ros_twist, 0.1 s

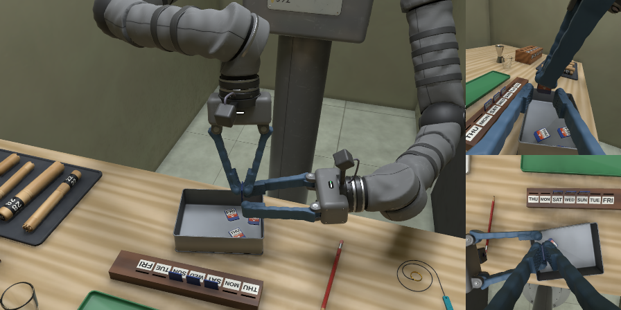R 598 -6 150, 24 11 -97, 25 -97 -5, 1. L 595 10 120, 25 -96 -12, -97 -25 0, 34. Camera 1090 134 613, -75 -24 -61, -30 95 0

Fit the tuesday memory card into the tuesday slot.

right_twist: {linear: {x: 0.033, y: -0.069, z: -0.010}, angular: {x: 0.00, y: 0.01, z: 0.26}}
right_gripper: {position: 0.000}
left_twist: {linear: {x: -0.005, y: 0.078, z: 0.020}, angular: {x: 0.00, y: 0.00, z: 0.00}}
left_gripper: {position: 0.060}
